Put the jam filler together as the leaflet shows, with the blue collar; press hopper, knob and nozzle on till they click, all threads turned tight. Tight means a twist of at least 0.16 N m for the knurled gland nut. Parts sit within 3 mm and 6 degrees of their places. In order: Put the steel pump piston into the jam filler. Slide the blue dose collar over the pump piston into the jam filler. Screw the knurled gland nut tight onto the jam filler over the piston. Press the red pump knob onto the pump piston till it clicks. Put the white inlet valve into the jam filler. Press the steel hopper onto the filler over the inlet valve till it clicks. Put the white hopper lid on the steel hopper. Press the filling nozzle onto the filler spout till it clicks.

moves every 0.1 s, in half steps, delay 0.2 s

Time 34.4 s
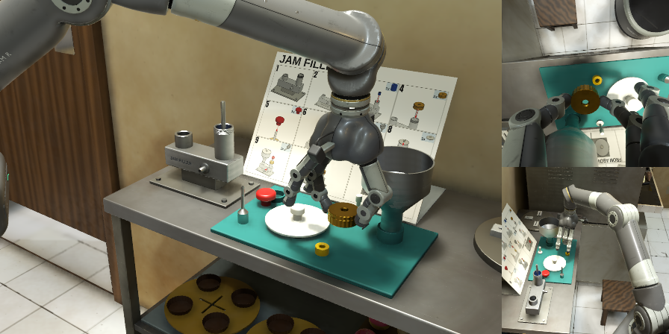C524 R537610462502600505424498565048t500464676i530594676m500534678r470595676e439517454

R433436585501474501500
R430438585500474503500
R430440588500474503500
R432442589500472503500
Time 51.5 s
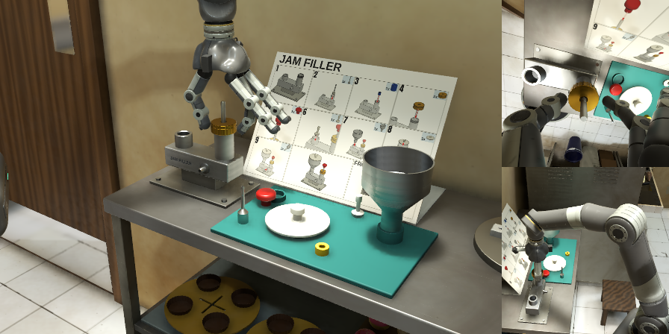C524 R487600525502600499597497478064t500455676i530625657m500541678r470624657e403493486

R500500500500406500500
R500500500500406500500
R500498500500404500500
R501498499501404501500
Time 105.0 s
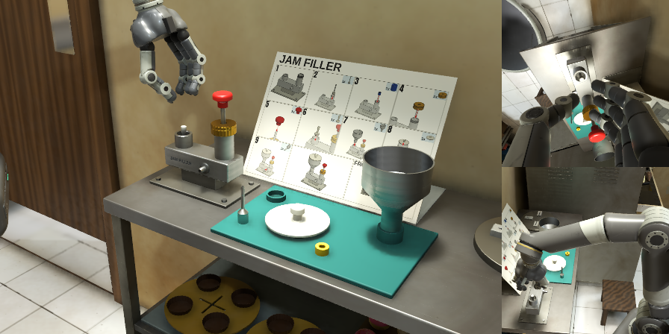C524 R462583543528596494576482562026t500476676i530521678m500525678r470521678e380485478

R500470500
R500484500r500501500
hold
R500500500
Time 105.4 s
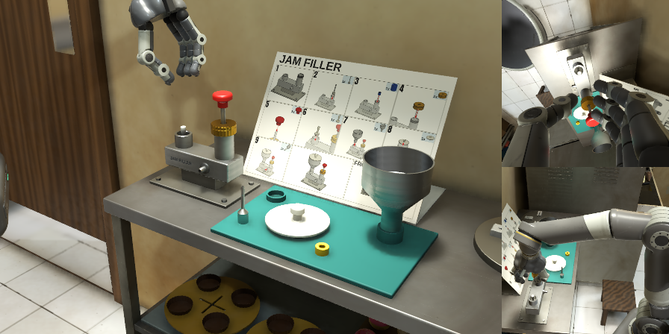C524 R462575543527596494576482562027t500474676i530523678m500524678r470523678e378484477

hold
Rt500499500i500501500r500501501
Rt500490504i500515504m500509503r500515504
Rt500471507i500547504m500530506r500549504
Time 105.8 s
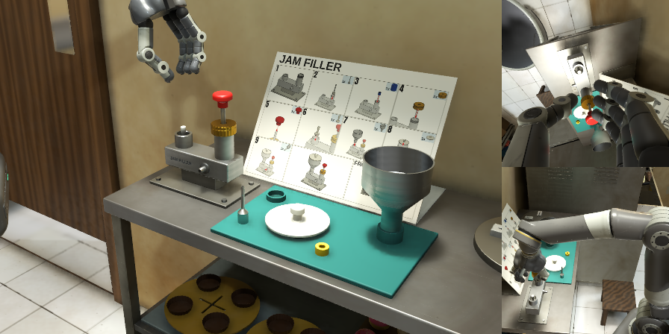C524 R462575543527596494576482562027t500474676i530523678m500524678r470524678e379484477

Rt500448504i500576493m500550503r500579490
Rt500445497i500579477m500550498r500579476
Rt500461494i500555475m500537494
Rt500478494r500522486
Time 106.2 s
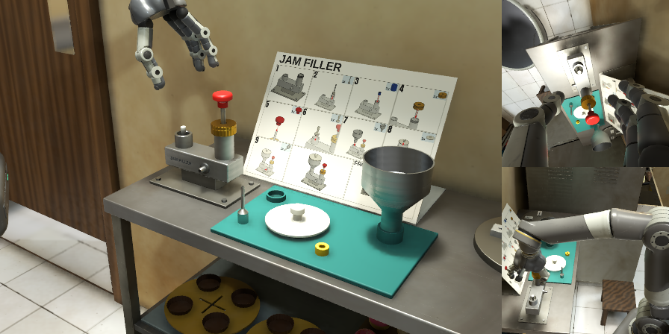C524 R462575543527596494576482562119t500430683i530597675m500571683r470599674e379484477

Rt500488496i500510492r500510493
Rt500494498
R501498499t500503499m500497499
R506486497t500513500m500489500
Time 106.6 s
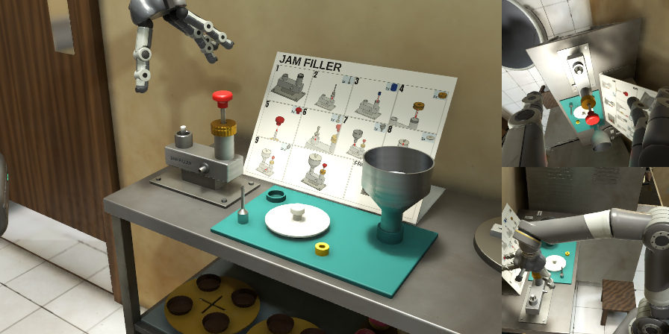C524 R462575543527596494576482562153t500407676i530622659m500590679r470624657e379484477

R514474491499498501500t500503500m500497501r500499501
R532472477499494501500t500498498m500500499r500500499
R549476464499494501500t500501499m500497499r500500499
R569482452497492500500t500503499m500497499r500501499
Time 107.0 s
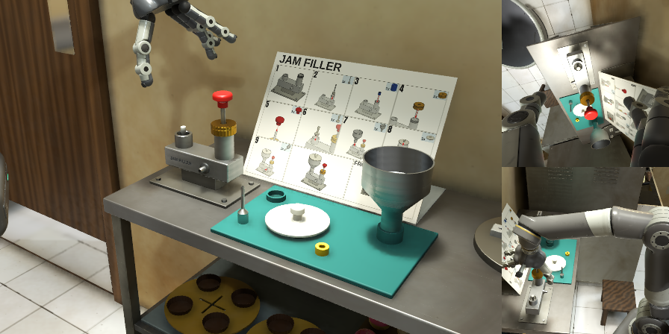C524 R465570541527596494575483564148t500413677i530622660m500584679r470624658e379484476

R584486441496488502500t500504499m500496499
R592492435496486502500t500503500m500500499
R596498430494484500500t500503501i500502498m500494502r500498502
R597502429494482500500t500502500i500503497m500499500r500499501
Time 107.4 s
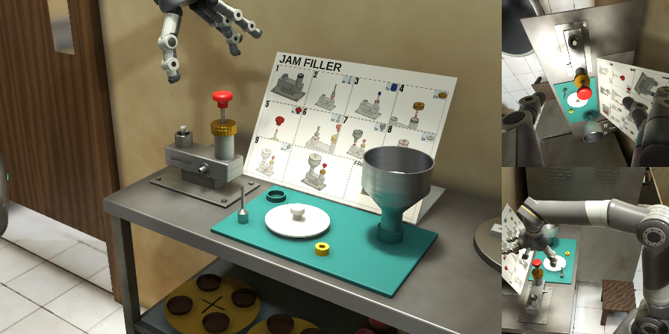C524 R483567528526596494569486571139t500417676i530622660m500579678r470625656e385485477

R597504432494482500500t500501500i500503497m500495501r500499501
R599506430494482500500t500504501i500500499m500491501r500495504
R596510430493482499500t500500499i500505496m500502500r500501499
R596512430494482497500i500505496m500505499
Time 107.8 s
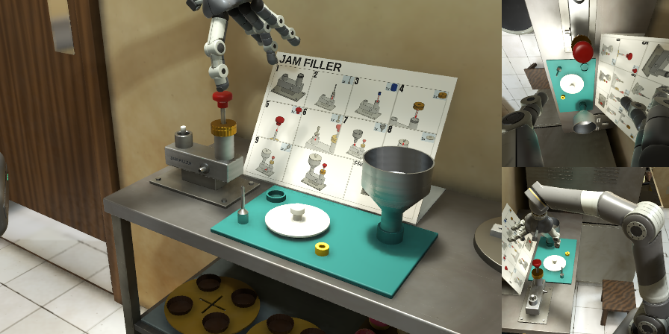C524 R505568513526596493558490581131t500419677i530620661m500573679r470623658e398489479

R596514430494480497500t500499499i500505496
R596516430494480497500i500503497r500501499
R596520433494482497500
R595522435494484497500i500502498
